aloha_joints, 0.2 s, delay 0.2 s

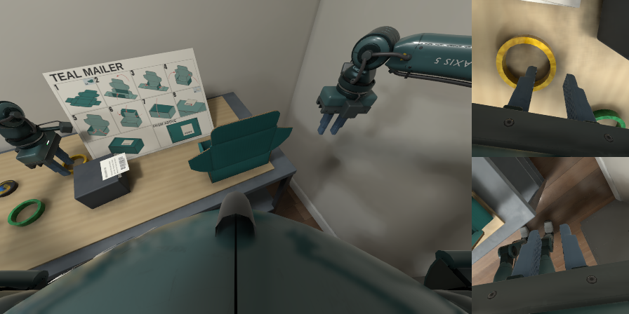R joints 106 52 -110 100 -81 80 46, 473 -260 167, 1 1 -100, 1 -100 -1, 26. L joints 88 75 -109 75 -85 69 -73, 431 546 44, 0 0 -100, -95 -30 0, 36. Torso joints 461. Base. Head 0 52. Camera 104 0 512, 62 0 -79, 0 -100 0
[1.537, 1.302, -1.909, 1.310, -1.484, 1.211, -1.272, 0.32, 1.856, 0.906, -1.922, 1.748, -1.422, 1.404, 0.795, 0.23, 0.461, 0.000, 0.000, 0.000, 0.000, 0.906]

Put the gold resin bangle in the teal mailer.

[1.495, 1.283, -1.915, 1.289, -1.475, 1.165, -1.273, 0.00, 1.856, 0.907, -1.922, 1.748, -1.422, 1.404, 0.795, 0.23, 0.461, 0.000, 0.000, 0.000, 0.000, 0.906]
